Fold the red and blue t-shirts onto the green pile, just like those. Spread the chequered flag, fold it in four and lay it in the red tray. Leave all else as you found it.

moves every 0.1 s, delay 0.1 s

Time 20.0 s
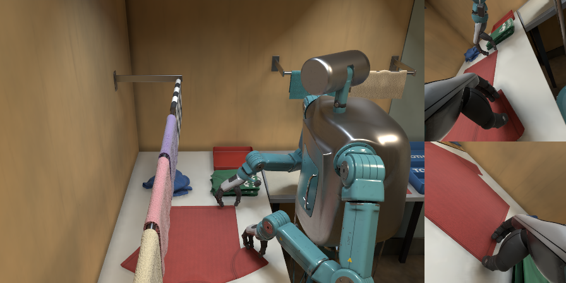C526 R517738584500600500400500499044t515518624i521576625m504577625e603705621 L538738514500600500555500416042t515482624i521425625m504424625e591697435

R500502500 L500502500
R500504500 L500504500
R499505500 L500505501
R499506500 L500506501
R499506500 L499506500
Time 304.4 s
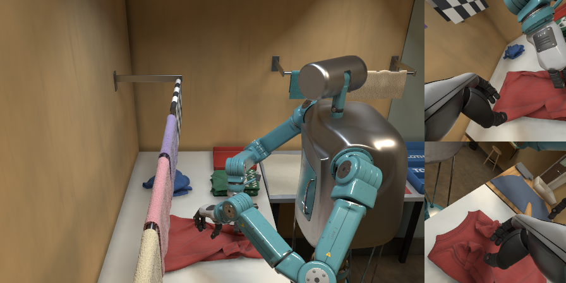C526 R522724537500598518494518402030t515524624i521569625m504569625e548690615 L496705500488599512570517431032t514477624i521430625m504430626e564686428

R483477519491508501500
R482479519492509501500
R482481519493511501500
R481482519493512502500
R481483519493512502500
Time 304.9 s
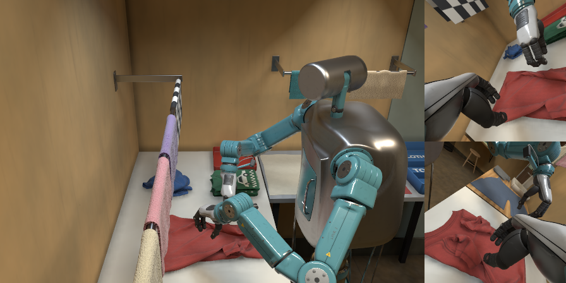C526 R514714545500600504478504402030t515524624i521569625m504569625e550688624 L496705500488599512570517431032t514477624i521430625m504430626e564686428

R480484519494512502500
R478485519494512503500
R476486520494512503500
R476488521494512503500
R477490520494512502500
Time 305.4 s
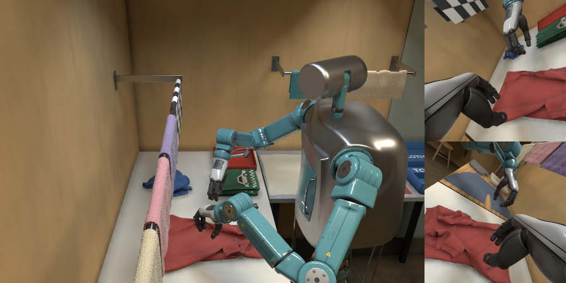C526 R502706555495600493458491410030t515524624i521569625m504569625e554686633 L496705500488599512570517431032t514477624i521430625m504430626e564686428

R479493517495510502500
R482495514496508502500
R487497511497506501500
R491498507498504501500
hold
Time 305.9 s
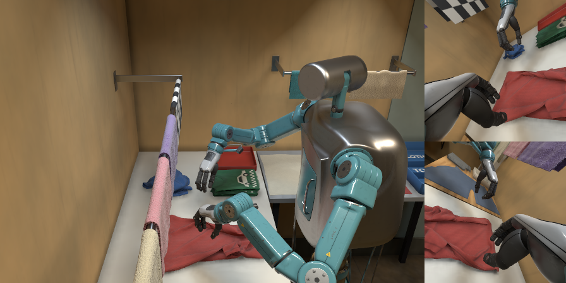C526 R493703563490599486445483418030t515524624i521569625m504569625e556685637 L496705500488599512570517431032t514477624i521430625m504430626e564686428

R499500501
hold
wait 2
R500502500 L500502500
R499509500e499508502 L500509500e499507498
R499518500e497516503 L500518500e498516497
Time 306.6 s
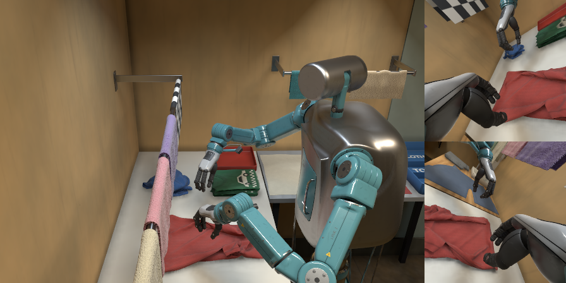C526 R493703563490598486444483419030t515524624i521569625m504569625e557686637 L495706500488599512570517431032t514477624i521430625m504430626e565686428

R499525500500501499500e497522504 L499525500e498522497
R499528500e499523504 L499528500e499522497
R500525500e498522503 L500525500e498521497
R501522500e497522503 L500522500e497521497
R500520500e496521504 L500520500e496521497
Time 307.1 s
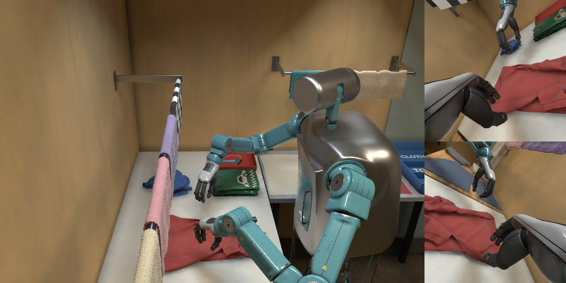C526 R492716563490599486444483419030t515524624i521569625m504569625e556696639 L495719500488599512570517431032t514477624i521430625m504430626e564696427

R500521500e496522504 L500521500e496521496
R500519500e495521504 L500519500e496520496
R500513500e494519504 L500514500e494519496
Re495510503 Le496511497
R501501500500500501500
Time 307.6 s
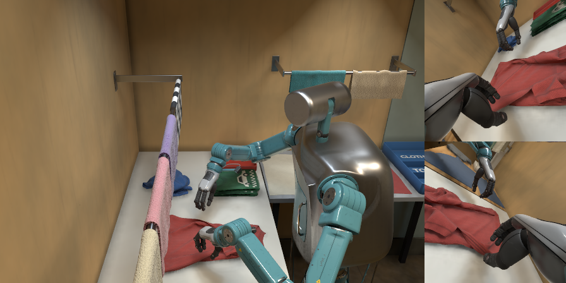C526 R492725563490599486444483419030t515524624i521569625m504569625e553707641 L495728500488599512570517431032t514477624i521430625m504430626e562707425

R501499500
L501501500
hold
hold
R498500500500498500500 L498500500500502501500
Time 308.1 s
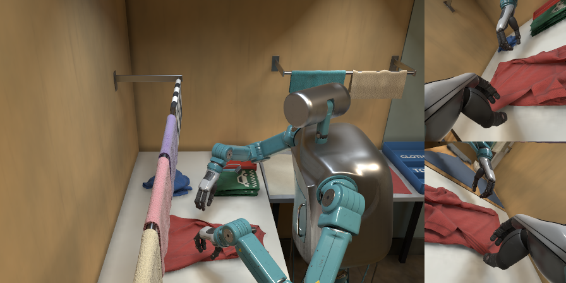C526 R492725563489598486444482419030t515524624i521569625m504569625e553707641 L495728500488599512570517431032t514477624i521430625m504430626e561708425

R496501500500497500500 L495500500499503501500
R492501499501495501500 L491500500499506501500
R490501499502493501500 L489500501498508501500
R487501498502491502500 L485500500498511501500
R484501499503489502500 L482500500497513502500t501500500
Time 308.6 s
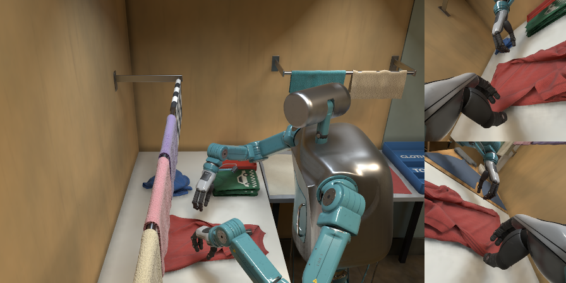C526 R489725563490599487451483414030t515524624i521569625m504569625e550706640 L492728500488599511563516424032t514477624i521430625m504430626e559706425

R482501499503488502500 L480500501497514502500
R481501499503488502500 L480500501497514502500
R481501499503488503500 L480500501497514502500
R481501499503488503500 L480501500497514503500
R482502499503488503500 L480500500497515503500
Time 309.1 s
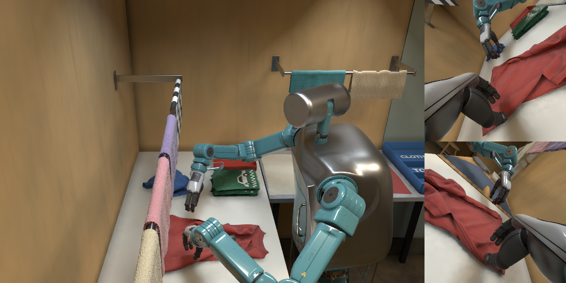C526 R479726562488599490472487405030t515524624i521569625m504569625e542703635 L481728501487599509541514410032t515477624i521430625m504430626e549703430

R482502498503488502500 L480500500496515502500t500499500i500501500
R481501498503488502500 L480500501496515502500
R481501499503488503500 L479500501497514503500
R482501499503488503500 L479500500497514503500
R481501499503488503500 L480500500497514502500
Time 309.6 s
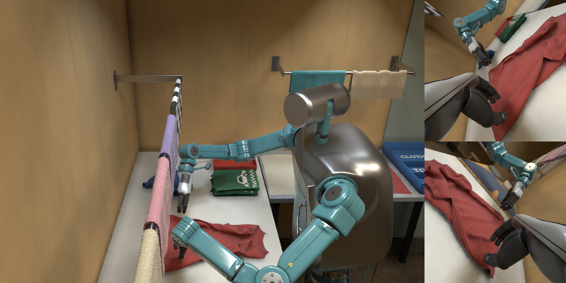C526 R470727562486599492494491401030t515524624i521569625m504569625e534698627 L470728501484598507515510402031t515476624i521431625m504430626e539699438

R481501499503488503500 L480500501496515502500
R481502499504488502500 L480500501496515503500m500501500
R482502499503488502500 L480499501497514503500
R483501499503489503500 L481500500497513502500
R485501499503491503500 L484500500497512502500
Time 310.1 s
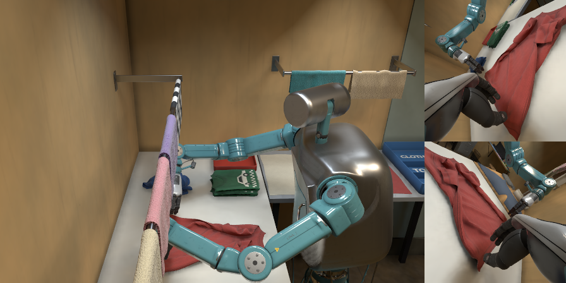C526 R460728562483598494516496401030t515524624i521569625m504569625e525691616 L460728501482598506488504401030t515476624i521431625m504431626e528692449

R488500499502492502500 L487500500497510502500
R492500499502494501500 L491500500498507502500
R495500499502496501500 L494500500499504501500
R497500500 L497500500
hold
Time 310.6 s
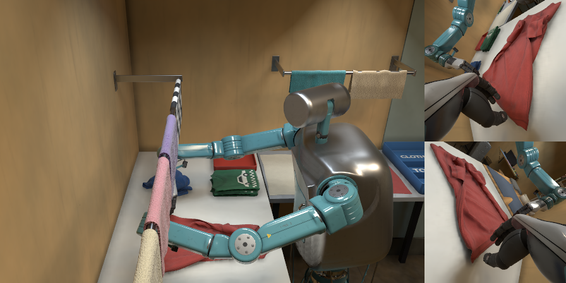C526 R455728561481598495528500404030t515524624i521569625m504569625e520684607 L454728501481598506474501403030t515476624i521431625m504431626e522685459

L500500500499500500500
R500500500
hold
R500503500t500501500 L500503499
R500509500 L499509496
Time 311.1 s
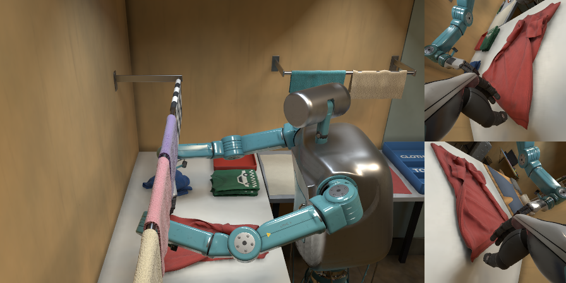C526 R455728561481598495527501404030t515524624i521569625m504569625e520684607 L454728501481598505474500403030t515476624i521431625m504431626e522684459

R500514499499500500500i500499500 L499514494t500498500i500502500m500501500
R500516499 L500516493t500494499i500504499m500503499
R501516499t500503500i500498500m500499500 L500516493t500498500i500501500m500501500
R501515500t500501500i500499500 L500515493t500501500
R500512500500501501500 L500511496
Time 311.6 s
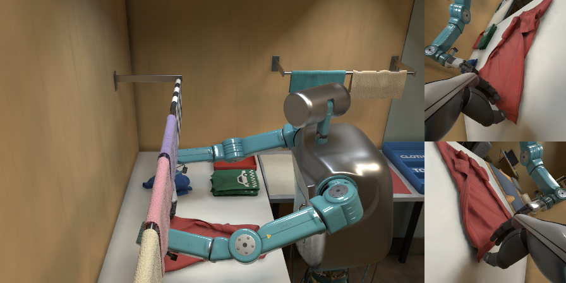C526 R455736561481598494527500404026t515527624i521567625m504568625e521687605 L454736498481598505474500403025t515473624i521433625m504432625e522686460

L500506498t500501500
R500501500500500500500
hold
hold
hold
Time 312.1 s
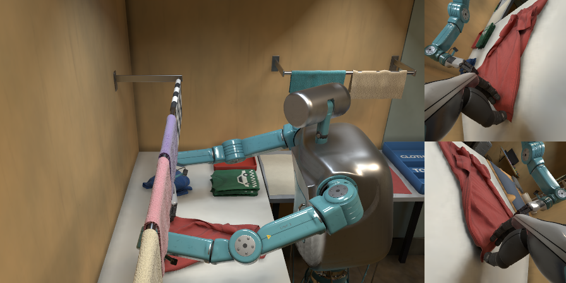C526 R455737561481598495527500404026t515526624i521567625m504568625e521687605 L454737497481598505474500403027t515474624i521432625m504432625e522687460

R500502499 L500502500
R500505499 L500504500
R500507500 L500506500
R500506500 L500506500
R500506500 L500506500
R500506500 L500506500
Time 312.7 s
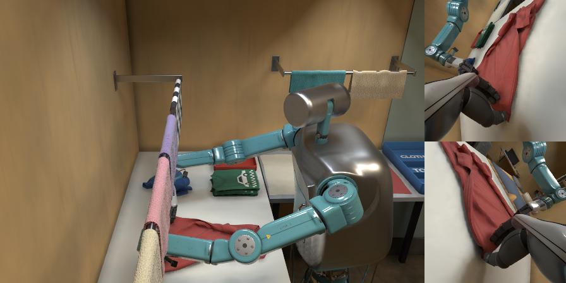C526 R455740561481598494527500404026t515526624i521567625m504568625e521688604 L454740497481598505474500403027t515474624i521432625m504432625e522687461

R500506500 L500506500
R500506500 L500506500
R500505500i500501500 L500505500
R500500500 L500500500
hold
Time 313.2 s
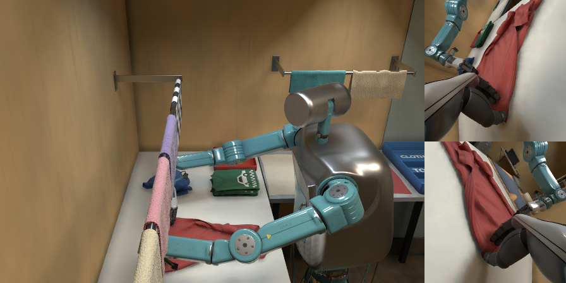C526 R455742561481598494527499404026t515526624i521566625m504568625e522688603 L454742497480598505474500403026t515474624i521433625m504432625e522688462

hold
Ri500502501
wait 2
Li500499500
R500502500 L500501501
L500502501
R500503500i501502500 L500502502
Rt500502500i500498500m500497500 Lt500497500i500502500m500503500
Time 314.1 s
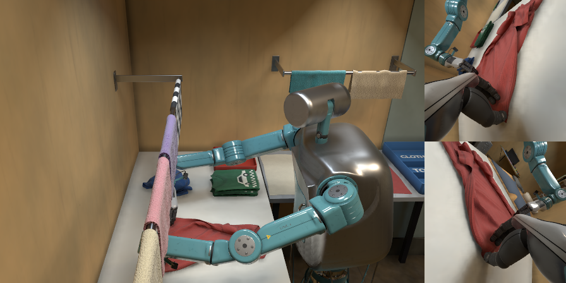C526 R455741561481598494527500404026t515526624i521567626m504568625e522688604 L454742497481598505474500403027t515474624i521433625m504432625e523688461

Rt501506499i500495499m500498499 L500502502t500495499m500502499
R499503500t501513497i500490498m500496499 L500503502t501488497i500507498m500504498
R499504500t502519494i500487496m500494498 L500503502499500500500t501482495i500511497m500506498
Ri500489497
Rm500495499 L500502501i500507498m500504499
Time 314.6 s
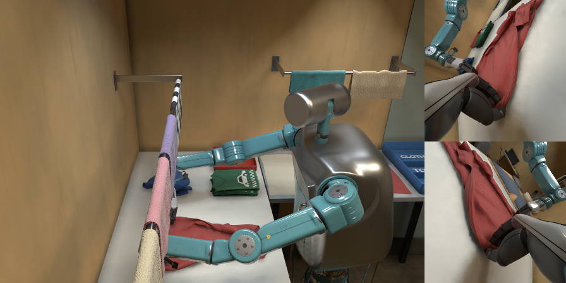C526 R455742560481598494527500404008t516538622i521558623m504563624e521688603 L454742498481598505474500403009t516463622i521440623m504437624e523688462

R500502500t500507498i499494498 Lt501494498i500505499m500504499
R500503499 L499502501
Rt501508498i499493498m501497500 L499502502t501493498i499506499m500503500
Rt501509497i500492498 Li499506498m500502500
R500504499m500497499 L500503501t501492497i499507498m500503500
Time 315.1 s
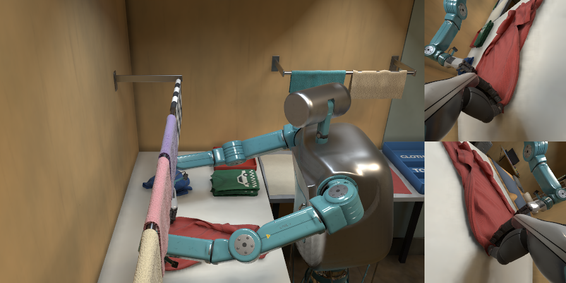C526 R455742560481598494527500404001t516542621i520557623m504558623e521688603 L454742499481598505474499403000t516458621i521443623m504443623e522688463

Rt501510497i500491498m500497499 L500503501t501491497i500508498
Ri500491497m500497499 L500503502
Rt501511496m500497499 L500503502t501490497m500502500
R500504500t501512496i499491497m500497499 Lt501489496i500508497m500502500
Li499509497
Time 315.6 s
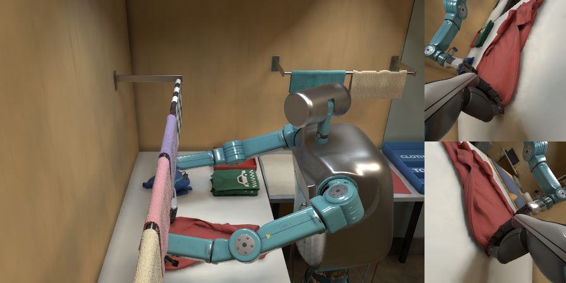C526 R455742560481598494527500404000t516541622i521555624m504556624e521688603 L455742500480598505474499403000t516458622i521444624m504446623e522688463

Rm500497499 L500503500t501488496m500502500
Rt501513495i500490496m500496499
Li500510496m500502499
Lt502487495m500503499
Ri499489496 Li500511496
R500503500t501514495 L500502500
R499498502501501500500 L499497500500499500500
R498493503501502500500 L498492500501497500500
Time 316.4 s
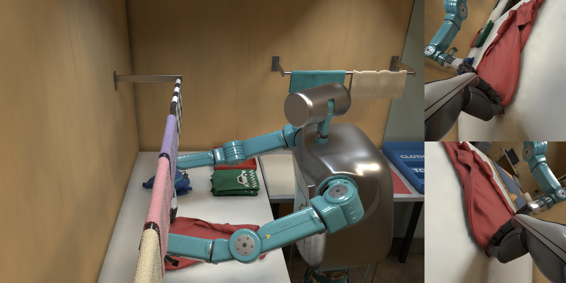C526 R455742560481598494527500404000t516541623i520555625m504555624e522688603 L455742500480598505474499403000t516458622i521444624m504448623e523688462

R496487505500504500500m500496498 L498486500501495500500
R495483505499507500500 L498483500501494500500
R495484506499508500500i500488495 L496484499501492500500
R496488505499508500500t502514494 L496487500501492500500
R496491504499507501500 L497491500501493500500
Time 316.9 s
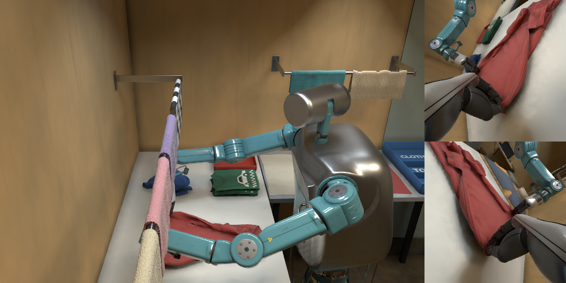C526 R453734563480598496515499401000t516541623i521555625m504554624e522688608 L453734500480598504486501401000t516458622i521444625m504448623e524689458

R497494502499506501500 L498494500501494500500
R498497502500503500500 L498497500
Lt501487495
hold
hold
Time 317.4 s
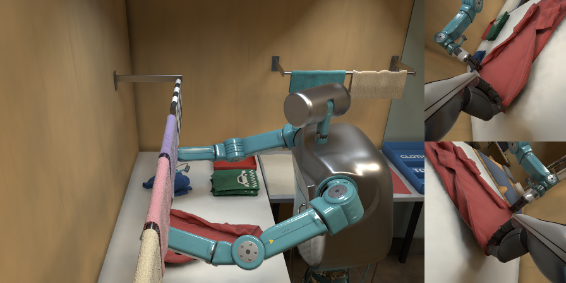C526 R452732564479598497510499401000t516541623i521555625m504554623e523688610 L452732500480598504492502400000t516457622i521444625m504448623e524689457

Li499512496m500503499
hold
R499500499500501500500 Lt502486495
R498501499499502500500 L498501500500498500500t502486494
R496503500498504500500 L496503500501496501500i499512495m501503499
R494505500497506500500 L494505500502494501500t502485494
R493504498497508500500 L493504501503493500500
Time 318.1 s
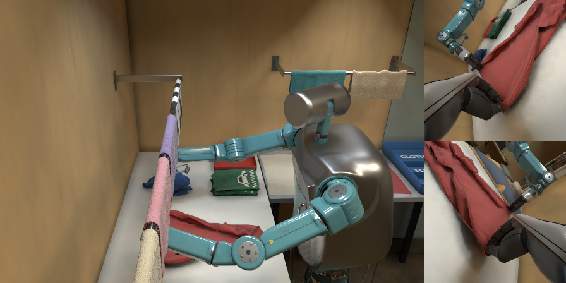C526 R450733564479598496506497400000t516541623i521555625m504554623e523689610 L451733500479598504495503400000t516457623i522444625m504448624e524689457

R493501494498509500500 L493502505502492500500
R494499491498508500500 L493499510501492500500i498513495m500504498
R495496486499507500500 L495497515501493500500
R496495482500507500500 L495496518501493500500
R497496480500506500500 L497497519500493500500
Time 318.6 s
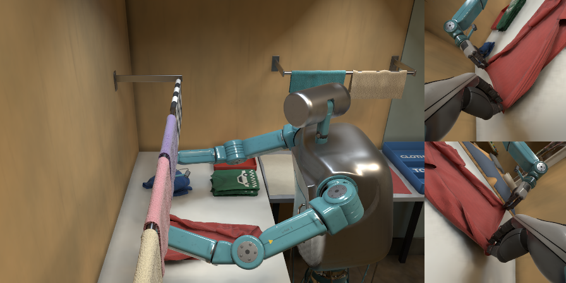C526 R447733558479598496491494401000t516541623i521555625m504554623e523690607 L447733506479598504510506401000t515457623i522445625m504448624e524690459

R497500481500506500500 L497499518499494500500
R497503482501506500500 L497503518499495500500
R498505482501505500500 L498506518499495500500
R499507484501505500500 L499508516499495500500
R500509487500504500500 L499508513500496500500
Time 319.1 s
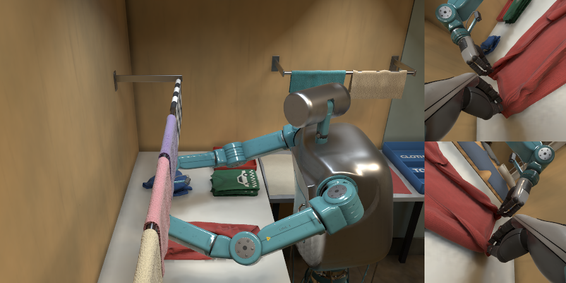C526 R446734549479598499482495402000t516541623i521555625m504554623e522690602 L446734514479598500519504402000t515457623i522445625m504448624e524691463

R500509490500503500500 L499508511501497500500
R500508492500502500500 L499508508500498500500
R499506494 L499506505500498500500
R499505497500501500500 L500504503
hold
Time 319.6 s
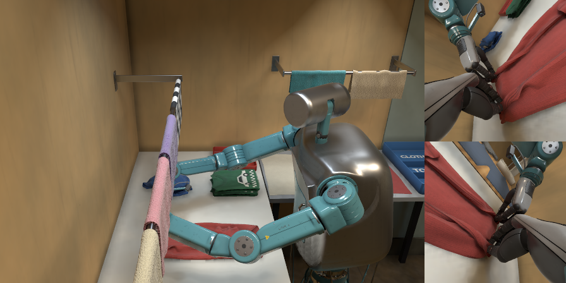C526 R446738545480598500477495403000t516541623i521555625m504554623e522691598 L446738518479598499524504403000t515457623i522445625m504448624e524693467

L500501501
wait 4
Rt501511496i499490497m501498500 Lt502486494i498512495
Rt501509497i499492497m500499500 L500501499t501492497i499508497m500501499
Rt500508497 Lt500504500i500500499m500494501
R500500501t500503499i499497499m500502501 L500500499t500509501i500496500m500492501
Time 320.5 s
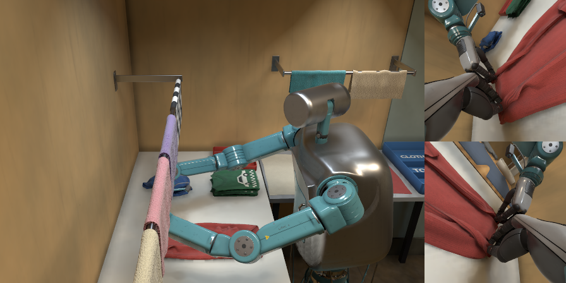C526 R446738545480598500477495403000t516541623i521555625m504554624e522691598 L446738519479598499524504403000t515457623i521444625m504448624e524693467

Rt500495501i500503500m500506501 L500500499t500509501m500492501
R500500502t500489501i500508500m500510501 L500500498t500511502i500492501m500492501
Rt500491501i500506500m500505501 Lt500506501i500495500m500496501
R500500502t500490501i500509501m500508501 L500499499t500507500i500493500m500494500
Rt500496500i500504500m500503500 L500499499501499500500t500503500i500497500m500497500
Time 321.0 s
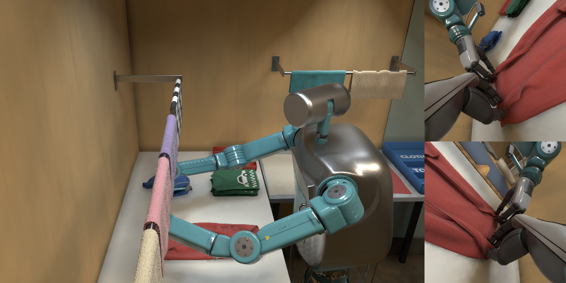C526 R446738545479598500477495403014t515533624i521561625m504562625e523691599 L446738518479598499524505403017t515469625i521438625m504437625e524693467

Rt500493500i500506500m500507500 Lt500505500i500495500m500495500
L500501499500500500500
Li500497500m500497500
R500500501m500501500
hold
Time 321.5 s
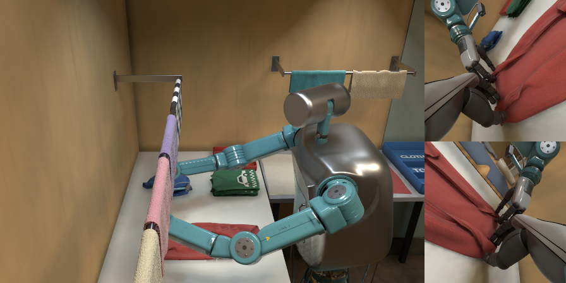C526 R446738546480598500477495403030t515524624i521569625m504569625e523692599 L446738518479598500525505403029t515475624i521431625m504431625e524693466

R501499501499500501500t500498500i500502500m500501500 L500498500t500502500i500498500m500498500
R502496502 L501495498501500500500
R502493504499500500500t500497500i500503500m500503500 L502492496t500504500i500497500m500497500
R502490504498500500500 L503491495502500500500
R502489504t500497500i500503500m500504500 L503491495502501501500t501504500i500497500m500497500
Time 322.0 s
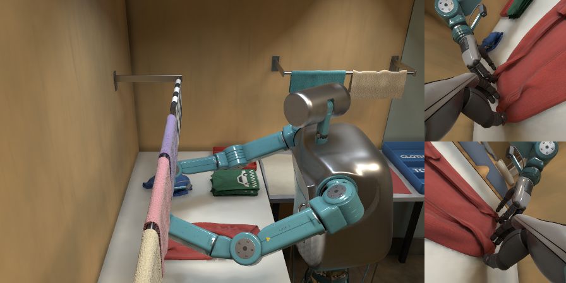C526 R446737547479598499477494403033t515522624i521571625m504571625e523692601 L446736517479598501524506403033t515477624i521429625m504429625e524693465

R503491504498499500500 L503491496
R502492503i500502500 L502492497501500500500
hold
L500499499
R500500500
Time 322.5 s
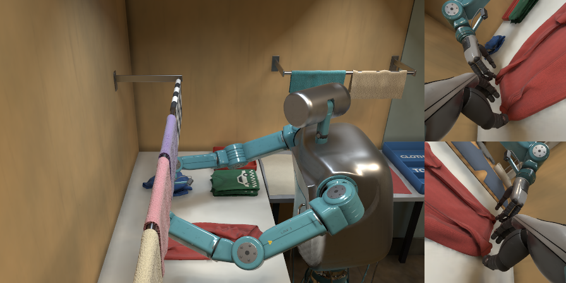C526 R447732548479598496478491403040t515520624i521574625m504575625e524693604 L447732515478598503524508403040t515481624i521426625m504426625e525694461

hold
hold
R501500501499500501500i500499500m500499500
R502499502497499501500t500501500i500498500m500498500 L501499499501499500500t500499500i500501500m500501500
R503498503495498501500t500503500m500499500 L502497497502497500500
R504498504493498501500t500501500m500499500 L503496495502496500500t500498500e504502488
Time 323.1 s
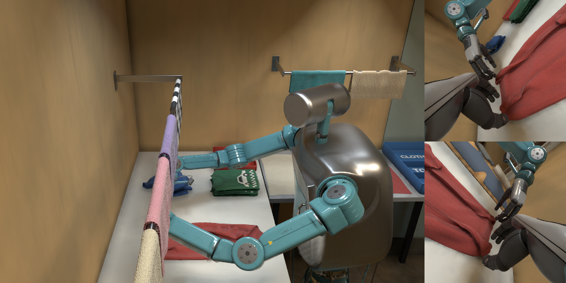C526 R448732549478597493479488403038t515520624i521573625m504573625e524694606 L448732515478598504525509404039t515480624i521426625m504426625e525694461

R505498505490498501500t500501500i500499500m500499500 L503496493503495500500i500501500m500501500
R506498506488497501500t501507499i500495499m500497499e508509513 L504495493504494500500i500501500m500502500
R505498506487496501500t500503500i500496500m500496500e508509512 L504494491504493499500t500497500i500502500m500501500
R505500506487496502500t500501500i500499500m500499500e508511508 L504493490504493499500t500499500i500501500m500501500
R505502505487496502500t500505500i500496500m500498500 L504494489504493499500t500497500i500502500m500501500
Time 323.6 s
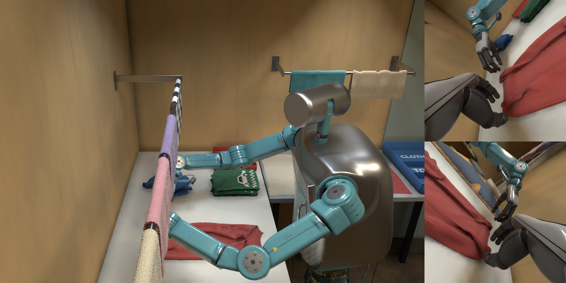C526 R450730551476593473484469406029t516525624i521569625m504570625e528698611 L450729511478597507535515408035t516478624i521428625m504428625e528696454

R504503503487496501500t500501500i500497500m500497500 L504493489504493500500t499500500i500501500
R504507502488496500500t500503500i500497500m500495500 L505493488504492500500
R503511501489496500500t500502500m500499500 L505493488503492499500i500499500
R503513501489497500500t500499500m500499500 L504493487503492499500
R502513501489497501500t499500500 L504494488503492499500
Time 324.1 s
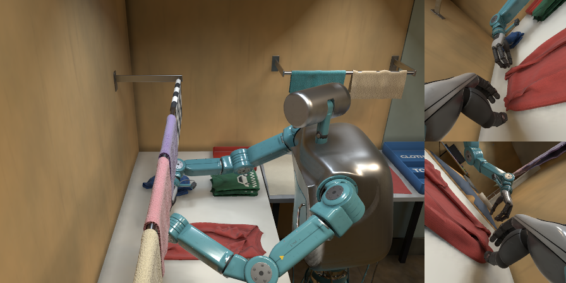C526 R453734551477585452492449414023t516528624i521566625m504567625e531703611 L452725505478597510548520414033t515477624i521429625m504429625e533698447

R501511500491497501500t500503499i500497499m500498499 L504496488502493499500
R501507497494498500500t500499500i500500501m500499500 L504498490502493500500
R500503494t500500501i500500501 L504500493502493500500
R499501491t500506499i500496499m500498500 L503500494501494500500
R499500491t500502501i500499500 L502500496500496500500
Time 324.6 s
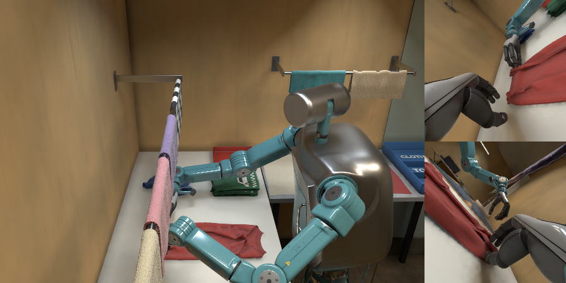C526 R453737549479578442495440421023t515528624i521565626m504566625e530703606 L454724500477597511559523422034t515477624i521428625m504429625e537700441

R499500493t500503499i500496499m500499500 L501500497500497500500
Rt500506498i500493498m500498499
Rt501509497i500492498m500497499
Rt500505499
Rt500501500i500499500m500499500
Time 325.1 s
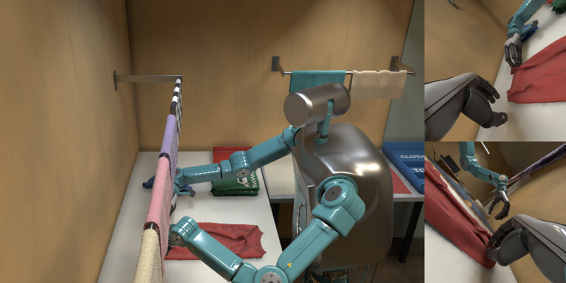C526 R453737547479579442494440420008t516536622i521556624m504562624e529703605 L454724499477597511562523425034t515477624i521428625m504429625e538701440

Rt500497501i500502501m500500501
Rt500496501
Rt500502500i500499500m500499500
R500501499t501509498i499494498m500496499
R500501498t501510497i499493498
R500500498t501508497i500494498m500496499
Rt501507498
R500500499m500498500
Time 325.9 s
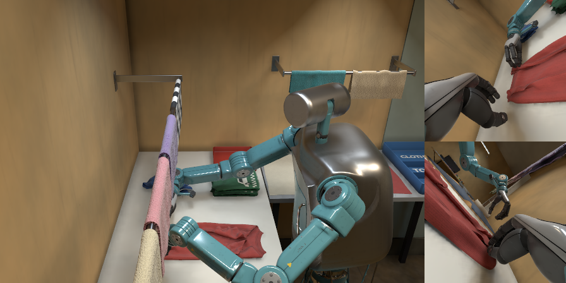C526 R453737546479579442494440420000t516541622i521554623m504557624e529703604 L454724499477597511561523425034t515477624i521428625m504429625e538701440

R500500498i499494498
R500500498t500507498i499493498m500498500
R500500498t500508497
hold
R500501499t501509497i500492498m500498500
